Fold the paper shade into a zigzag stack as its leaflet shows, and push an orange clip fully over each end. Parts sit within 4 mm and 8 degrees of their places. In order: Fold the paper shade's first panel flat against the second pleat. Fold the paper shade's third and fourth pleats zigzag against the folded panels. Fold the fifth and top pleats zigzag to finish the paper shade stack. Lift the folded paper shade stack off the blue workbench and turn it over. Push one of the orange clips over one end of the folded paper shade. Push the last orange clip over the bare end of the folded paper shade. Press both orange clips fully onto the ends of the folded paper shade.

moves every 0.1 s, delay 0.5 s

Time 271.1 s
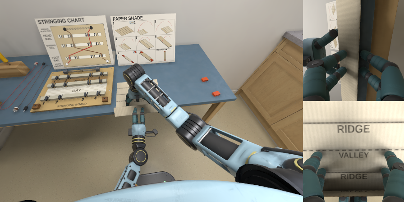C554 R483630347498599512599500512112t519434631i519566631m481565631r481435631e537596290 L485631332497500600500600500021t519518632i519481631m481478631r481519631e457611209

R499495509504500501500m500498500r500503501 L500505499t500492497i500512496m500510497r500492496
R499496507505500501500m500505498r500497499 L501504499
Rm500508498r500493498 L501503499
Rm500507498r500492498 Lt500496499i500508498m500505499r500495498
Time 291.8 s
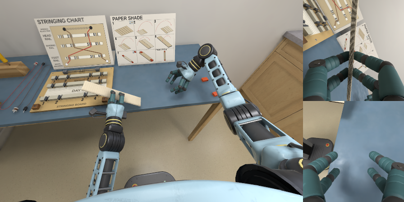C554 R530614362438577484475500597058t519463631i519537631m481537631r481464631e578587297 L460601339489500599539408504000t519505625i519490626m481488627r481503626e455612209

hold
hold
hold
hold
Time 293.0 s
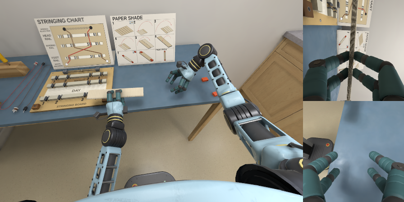C554 R530614362438577483475500597058t519463631i519537631m481537631r481464631e578587297 L460603342487500599494400499000t519505625i519490626m481488627r481503626e455613213

hold
Le496501502
Le489503503
hold
Lt500485492m500531476r500477485
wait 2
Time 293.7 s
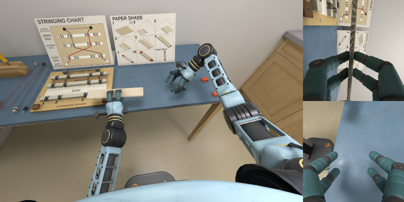C554 R529614362438577483475500597058t519463631i519537631m481537631r481464631e578587297 L460603342487500599494400499000t519505625i519490626m481488627r481503626e454613212

hold
B501496500
B504486500
B509474500
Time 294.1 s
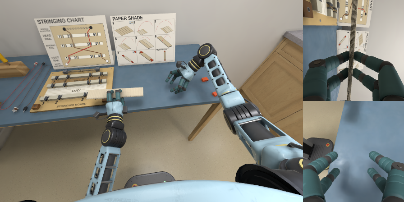C554 R529614362438577483475500597058t519463631i519537631m481537631r481464631e578587297 L460603342487500599494400499000t519505626i519490626m481488627r481503626e452613213

B513463499
B516454499
B519446499
B520441499
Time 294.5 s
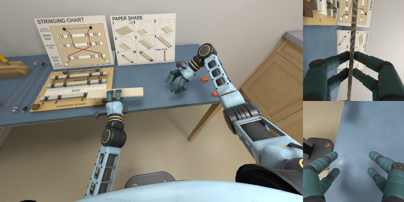C554 R530614362438577484475500597058t519463631i519537631m481537631r481464631e578587298 L460603343487500599493400499000t519506626i519490626m481488627r481503626e452613213

B521439498
B521440498
B520442499
B518447499
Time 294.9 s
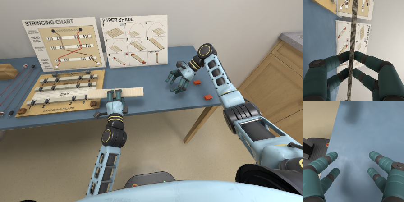C554 R530614362438577483475501597058t519463631i519537631m481537631r481464631e576587296 L460603343487500599494400499000t519506626i519490626m481488627r481503626e450613212

Lr500478486 B515455499
B512465499
B509475499
B505487500
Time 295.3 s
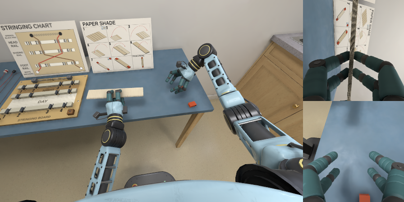C554 R529614362438577483475500597058t519463631i519537631m481537631r481464631e574587296 L460603342487500599494400499000t519506626i519490626m481488627r481503626e448613212

hold
hold
hold
hold
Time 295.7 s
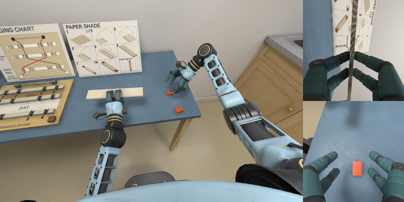C554 R529614362438577483475501597058t519463631i519537631m481537631r481464631e575587296 L459602342487500599494400499000t519506626i519490626m481488627r481503626e449613212

hold
Lm500532475
hold
hold
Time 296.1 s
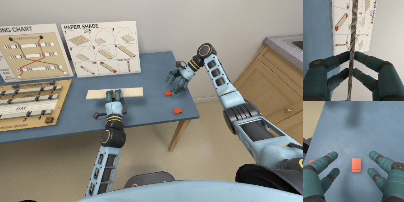C554 R529614362438577483475500597058t519463631i519537631m481537631r481464631e578588298 L460603342487500599493400499000t519506626i519490626m481488627r481503626e452613213

R496509500500502500500t500505500i500495500m500495500r500505500
R495520502500503500500
R494529503501503500500t500505500i500495500m500495500r500505500
R494531502501503500500t500501500i500499500m500499500r500501500
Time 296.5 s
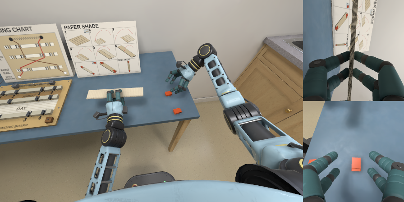C554 R529614362438577483475501597058t519463631i519537631m481537631r481464631e578587297 L460603342487500599494400499000t519506626i519490626m481488627r481503626e452613213

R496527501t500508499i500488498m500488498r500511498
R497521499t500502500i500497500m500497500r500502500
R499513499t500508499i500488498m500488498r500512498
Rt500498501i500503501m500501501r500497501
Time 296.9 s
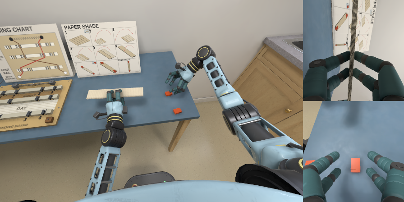C554 R529618363438577484476501597050t519467631i519533631m481533631r481467631e577588297 L460603342487500599494400499000t519506626i519490626m481488627r481503626e452613213

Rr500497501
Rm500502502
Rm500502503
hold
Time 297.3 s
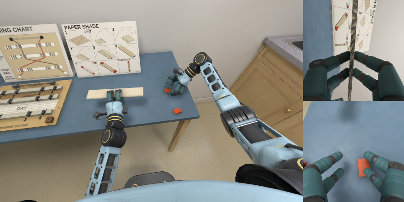C554 R528624364437576487479498598039t519472631i519527630m481529630r481473630e576590296 L460603343487499599494400499000t519506626i519490626m481488627r481503626e452613214

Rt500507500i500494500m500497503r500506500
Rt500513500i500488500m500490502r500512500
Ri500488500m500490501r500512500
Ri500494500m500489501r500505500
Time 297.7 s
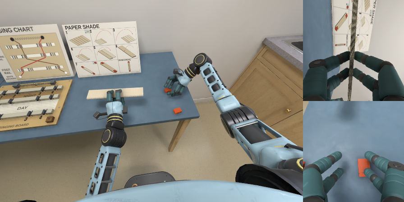C554 R528625365437577489478496598042t519471631i519529631m481529629r481471631e577590297 L460603343487499599494400499000t519506626i519490626m481488627r481503626e452614215

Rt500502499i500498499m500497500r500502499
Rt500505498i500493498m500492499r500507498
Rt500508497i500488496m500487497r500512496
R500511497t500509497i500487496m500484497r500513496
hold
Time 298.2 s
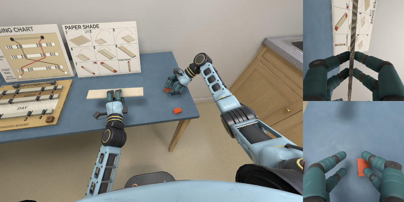C554 R528624365437577490479496598023t519481632i519520631m481527631r481480631e577591297 L460603343487499599494400499000t519506626i519490626m481488627r481503626e452614215

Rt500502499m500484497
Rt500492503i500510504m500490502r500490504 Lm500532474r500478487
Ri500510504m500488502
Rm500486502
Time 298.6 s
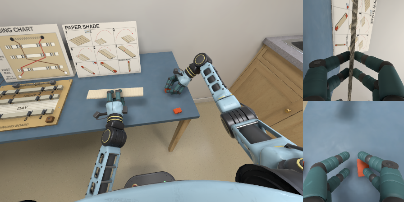C554 R528624365437577490479496598010t519487630i519513630m481526630r481487630e577590297 L460603343487499599494400499000t519506626i519490626m481488627r481503626e452614214

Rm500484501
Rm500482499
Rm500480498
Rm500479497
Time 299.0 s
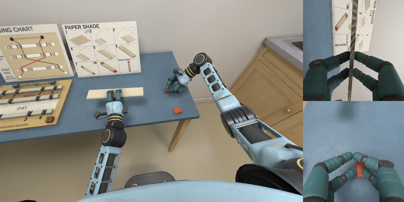C554 R528625365437577490478496598001t519490629i519507628m481525630r481493628e577590296 L460603343487499599494400499000t519506626i519490626m481488626r481504626e452614214

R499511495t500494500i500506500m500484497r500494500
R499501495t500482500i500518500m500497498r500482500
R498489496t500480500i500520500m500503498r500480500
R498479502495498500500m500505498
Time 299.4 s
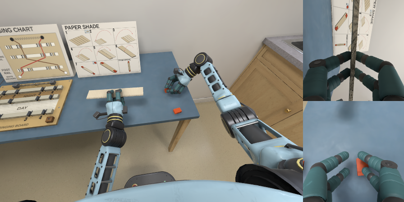C554 R528624365437577490479495598016t519484631i519516631m481524633r481484631e577590297 L460603343487499599494400499000t519506626i519490626m481489626r481504627e452614214

R497471510497497500500m500508498
R498475514498496500500m500510499
R498484516499496500500m500508500
R498493512m500506500
R499497507500498500500 Li500527482r500477485
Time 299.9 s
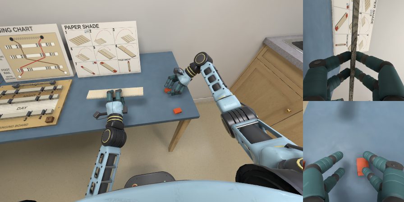C554 R528624364437577489479497598043t519470631i519529632m481524633r481471632e577590296 L460603343487500599494400499000t519506626i519490626m481489626r481504627e452613214

hold
hold
hold
hold
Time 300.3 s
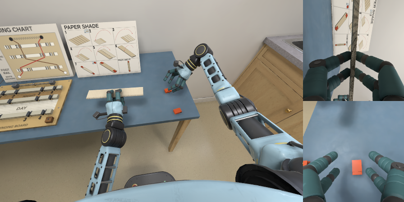C554 R527616368438577484475500597057t519463631i519536631m481534631r481463631e574584302 L460602342487500599494400499000t519506626i519490626m481489626r481504627e452613213

hold
R499509499t500505500i500495500m500495500r500505500
R499518499
R500525498t500505500i500495500m500495500r500505500
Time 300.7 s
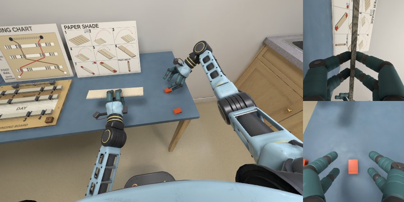C554 R527616370438576483473500596057t519463631i519536631m481537631r481463631e572581304 L460602342487500599494400499000t519506626i519490626m481489626r481504627e452613213

R500527498t500501500i500499500m500499500r500501500
R500524498t500508499i500488498m500489498r500511498
R500519498t500502500i500498500m500497500r500503500
R500512499501501499500t500508499i500489498m500489498r500512498
Rt500498500i500503500m500502500r500498500
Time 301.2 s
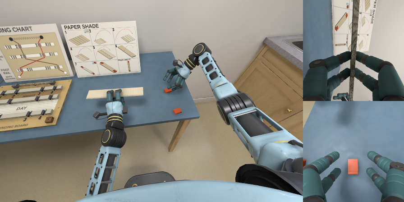C554 R527619370438576483473500596050t519467631i519533631m481533631r481467631e571581303 L460603342487500599494400499000t519506626i519490626m481489626r481504627e452613213

hold
Ri500505501m500505501r500494501
R500501499500500500500m500505501r500494501
Rr500494501
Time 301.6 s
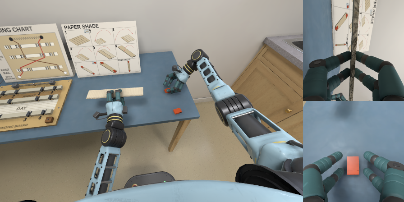C554 R527626370438576483473500596039t519472631i519527631m481527631r481473631e570582303 L460603342487500599494400499000t519506626i519490626m481489626r481504627e452613213

Rm500505501r500494501
Rt500505500i500494500m500496501r500503501
Rt500511501i500488500m500489501r500510501
Rt500511500i500488500r500511500
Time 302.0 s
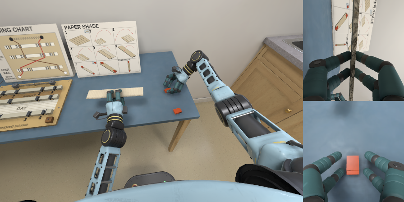C554 R527627370438577484474500597042t519471631i519529631m481528630r481473630e570583303 L460603342487500599494400499000t519506626i519490626m481489626r481504627e452613213

Rt500501500i500497499m500496499r500504499
R499502498t500505498i500491497m500490497r500510497
Rt500508497i500487496m500485495r500513496
Rt500510497i500486496m500484495r500514496
hold
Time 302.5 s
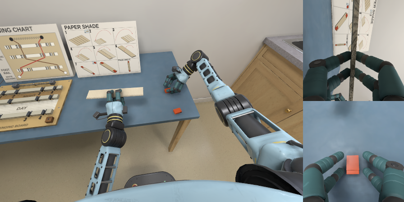C554 R527627370438577484474499597029t519477631i519522631m481525632r481475631e570583303 L460603343487500599494400499000t519506626i519490626m481489626r481504627e452613213

Rt500502500i500496499m500486496
hold
hold
hold
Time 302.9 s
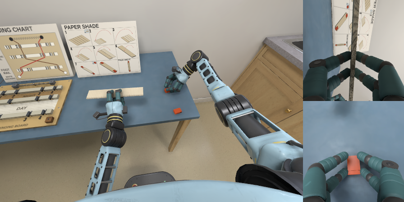C554 R527627370438577484474499597010t519485629i519511629m481520630r481482630e570583303 L460603342487500599494400499000t519506626i519490626m481489626r481504627e452613213

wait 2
R500486498
R500472498
R500458499
R499455498 Lt500484491i500526483
R499466498
hold
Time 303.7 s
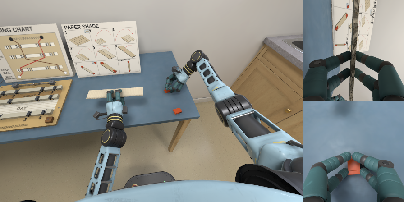C554 R527627370438577484474499597001t519489629i519505627m481520631r481482630e570583303 L460603342487500599494400499000t519506626i519490626m481489626r481504627e452613213

hold
hold
hold
hold
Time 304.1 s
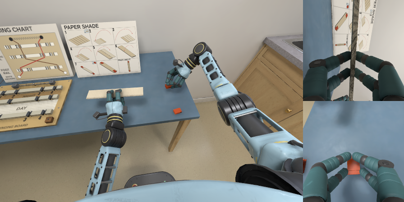C554 R527616370438577484474500597001t519489629i519505627m481519631r481482630e572582303 L460603342487500599494400499000t519506626i519490626m481489626r481504627e452613213

B500497500
B500488500
B500475500
B501461500
B501451500
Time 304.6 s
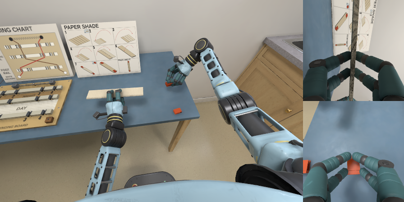C554 R527612370438577484474500597001t519489629i519505627m481519631r481482630e572581303 L460603342487500599494400499000t519506626i519490626m481489626r481504627e452613213

B501445500
B500443500
B501443500
B501447500
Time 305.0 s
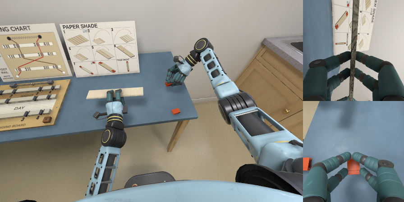C554 R528612370439577484474500597001t519489629i519505627m481519631r481482630e574581304 L461603342487500599493400499000t519506626i519490626m481489626r481504627e454613213

B501455500
B500465500
B500477500
hold
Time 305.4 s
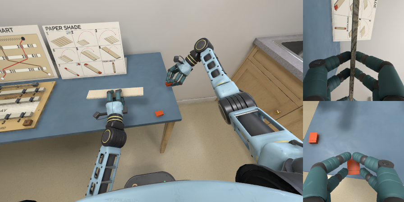C554 R527613370438577483474500597001t519489629i519505627m481519631r481482630e572581303 L460603342487500599494400499000t519506626i519490626m481489626r481504627e451613213

hold
hold
hold
hold
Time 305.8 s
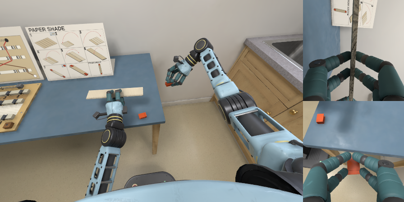C554 R526613370438577483474500597001t519489629i519505627m481519631r481482630e570581303 L459602342487500599494400499000t519506626i519490626m481489626r481504627e450613213

hold
hold
hold
hold
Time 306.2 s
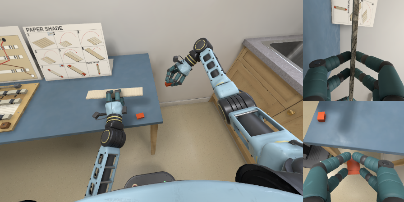C554 R527612370438577483474500597001t519489629i519505627m481519631r481482630e572581304 L460603342487500599493400499000t519506626i519490626m481489626r481504627e452613213

hold
R499499497 L500501499
R492499488500503500500 L500511499
R483498475500506500500 L499523499e507498498
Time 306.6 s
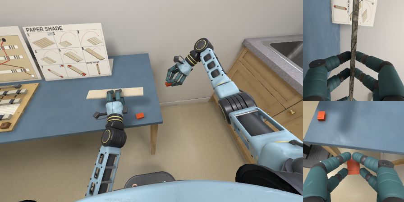C554 R527613370438577483474500597001t519489629i519505627m481519631r481482630e572581303 L460603342487500599494400499000t519506626i519490626m481489626r481504627e452613213

R471498459500511500500 L499532498e502499498
R463497446500514500500 L500534498
R457496438500515501500 L500526498
R455496437499514501500
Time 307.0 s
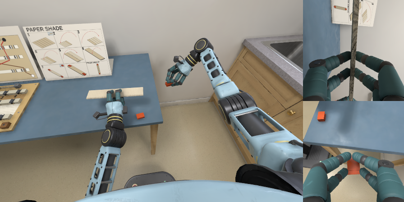C554 R527613370438577483474500597001t519489629i519505627m481519631r481482630e572581303 L460603342487500599494400499000t519506626i519490626m481489626r481504627e452613213

R457495451499510501500
R462494468499506501500 L500502499
R474495483499503501500
R485497492
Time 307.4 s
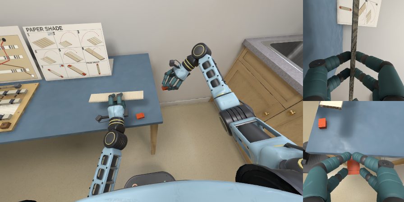C554 R520612360438577490483499599001t519489629i519505627m481519631r481482630e575591295 L460611342487499599494400499000t519506626i519490626m481489626r481504627e453613212

hold
hold
hold
hold
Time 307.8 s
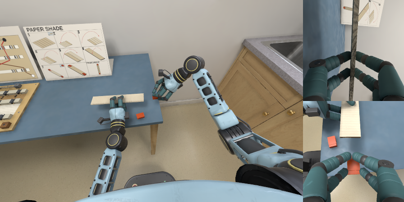C554 R507611345437577498496499600001t519489629i519505627m481519631r481482630e575601285 L460615343487499599494400499000t519506626i519490626m481489626r481504627e452613213

R494499500
R488498501
R485497500
R486498499
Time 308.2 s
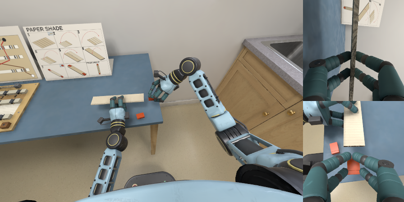C554 R503610343436577498497500600001t519489629i519505627m481519631r481482630e574602285 L460615342487500599494400499000t519506626i519490626m481489626r481504627e452613213

hold
hold
R499499499
hold
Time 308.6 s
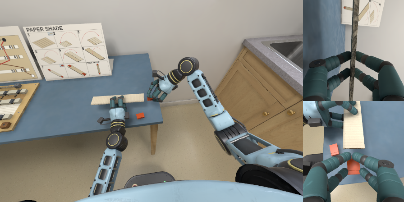C554 R501610343436577498497500600001t519489629i519505627m481519631r481482630e573601285 L460615342487500599494400499000t519506626i519490626m481489626r481504627e452613213

hold
hold
R499499499
R498499499
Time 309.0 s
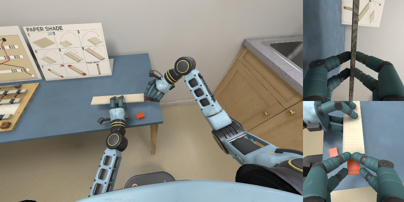C554 R498610343436577498497500600001t519489629i519505627m481519631r481482630e571601286 L460615342487500599494400499000t519506626i519490626m481489626r481504627e452613213

R496499499 Li500526484r500476485
R494499499
R492499498
R492499498
R492499498
R492499498
R491499498
R491499499
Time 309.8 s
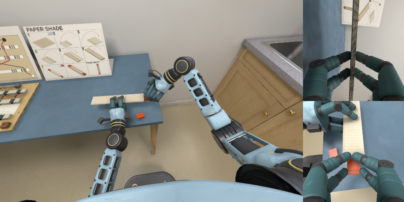C554 R497610343436577498497500600001t519489629i519505627m481519631r481482630e570601287 L460615342487500599494400499000t519506626i519490627m481489626r481504627e452613212

R492499499
R492499499
R492500499
R493500498
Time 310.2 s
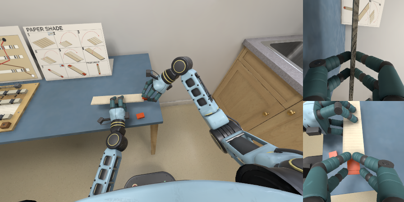C554 R495610343436577498497500600001t519489629i519505627m481519631r481482630e569601287 L460615342487500599494400499000t519506626i519490627m481489626r481504627e452613212

hold
hold
hold
hold
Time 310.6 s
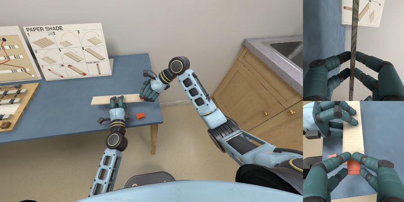C554 R492610343436577498497500600001t519489629i519505627m481519631r481482630e567601288 L460615342487500599494400499000t519506626i519490627m481489626r481504627e452613212

Rt500498501i500503501m500490497r500509497
Rt500486503i500517504m500503500r500496500
Rt500474503i500532505m500518501r500481501
Rt500472501i500534503m500523500r500476501
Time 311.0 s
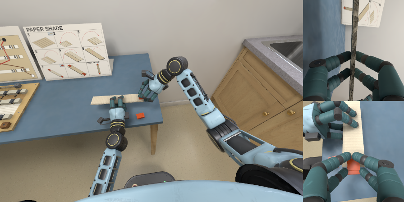C554 R491610343436577498497500600001t519489629i519505627m481519631r481482630e566601288 L460615342487500599494400499000t519506626i519490627m481489626r481504627e452613213

Rm500522500r500475500
Rm500512499r500485499
Rm500505500r500495500
Rm500501500
R499498499501500497500r500501500
R498497499501500491500
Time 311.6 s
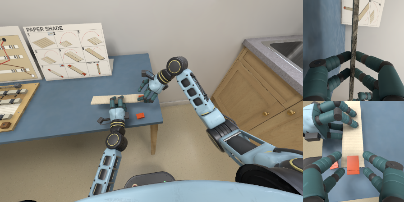C554 R491610343436577498497500600049t519466632i519530632m481532632r481469631e566601288 L460615342488500599494400499000t519506626i519490627m481489626r481504627e452613212

R493496499501500484500
R487498499501499477500
R481500499501499473500
R477502499502499470500
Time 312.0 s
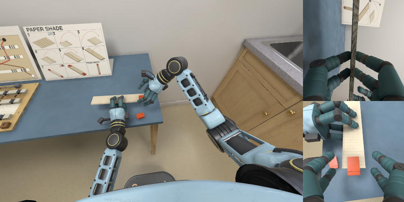C554 R490610343436577498497500600069t519457631i519543631m481543631r481456631e566601288 L460615342487500599494400499000t519506626i519490627m481489626r481504627e452613212

R476504498502499469500
R477507498502499468500e458461524
R480508499502499471500e460462519
R485507500503500476500
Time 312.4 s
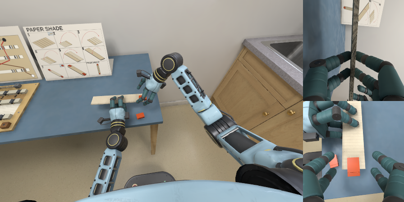C554 R489609343447585498497500600070t519457631i519543631m481543631r481457631e563597292 L460615342487500599494400499000t519506626i519490627m481489626r481504627e452613213

R491505499502500483500
R495502499
hold
hold
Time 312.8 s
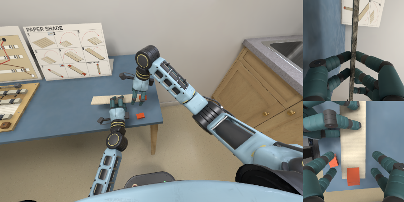C554 R482611342477597498495501600070t519457631i519543631m481543631r481457631e551587301 L460615342487500599494400499000t519506626i519490627m481489626r481504627e452613212

hold
hold
R500500498498500500500t500507500i500494500m500494500r500506500
R500500497496500500500t500513500i500488500m500488500r500512500
